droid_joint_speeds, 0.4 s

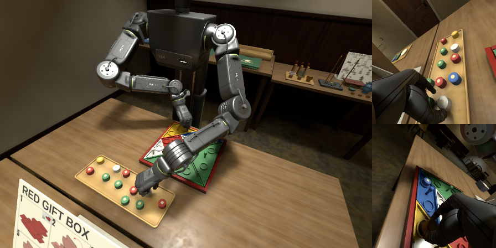R joints 61 4 -115 119 17 -69 73, 231 138 50, -1 0 -100, 50 87 -1, 13, tips 13 21 105, 13 54 106, 6 38 52, -9 36 47, -18 34 43. L joints 43 31 -46 70 68 -57 -35, 598 168 47, 0 0 -100, -61 79 0, 22, tips 13 -16 104, 12 -63 105, 5 -37 62, -9 -34 55, -18 -33 50. Torso joints 780. Base. Camera 834 388 594, -72 -30 -63, -43 90 7

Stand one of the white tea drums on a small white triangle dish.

[-0.01, -0.01, 0.00, -0.02, -0.01, 0.00, 0.00, 1.00, 0.000, 0.000, 0.000, 0.000, 0.000, 0.000, 0.000, 0.000, 0.000, 0.000, 0.000, 0.000, 0.000, 0.000, 0.000, -0.02, -0.04, -0.01, -0.09, 0.00, 0.05, -0.06, 0.73, 0.000, 0.000, 0.000, 0.000, 0.000, 0.000, 0.000, 0.000, 0.000, 0.000, 0.000, 0.000, 0.000, 0.000, 0.000, 0.000, 0.000, 0.000, 0.000]
